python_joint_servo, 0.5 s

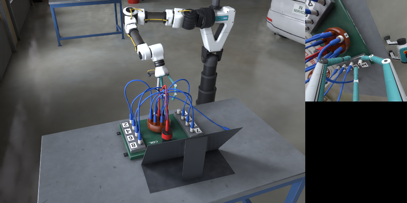R joints 68 105 -88 115 -88 44 62, 396 -452 148, 40 15 -90, -56 82 -11, 38, tips 0 -26 199, 22 13 199, -22 12 199. Torso joints 438. Base. Camera 1592 -824 935, -82 19 -54, 23 97 -1
arm.servo_j([1.181, 1.840, -1.542, 2.008, -1.527, 0.770, 1.076])
arm.gripper.move(0.038)
arm.move_thumb(0.000, -0.026, 0.199)
arm.move_index(0.022, 0.013, 0.199)
arm.move_middle(-0.022, 0.012, 0.199)
torso.move(0.438)
base.move(0.000, 0.000, 0.000)

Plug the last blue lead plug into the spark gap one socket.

arm.servo_j([1.146, 1.674, -1.508, 2.252, -1.870, 0.795, 1.342])
torso.move(0.435)
